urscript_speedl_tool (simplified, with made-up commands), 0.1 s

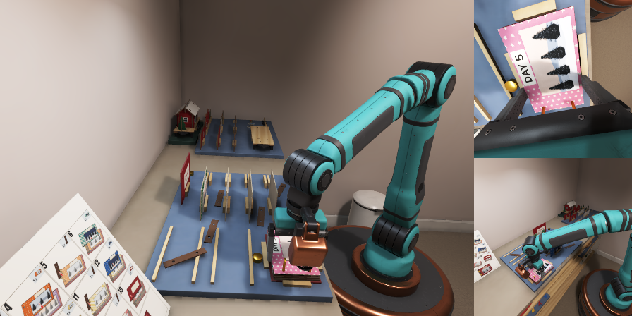R 160 485 570, -1 100 0, 100 1 0, 104. Base. Camera 532, 2 38 92, 100 -5 0

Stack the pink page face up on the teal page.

speedl(in_tool([0.001, -0.002, -0.004, 0.00, 0.00, 0.00]), a=5)
rq_move(27)
set_base([0.000, 0.000, 0.00])
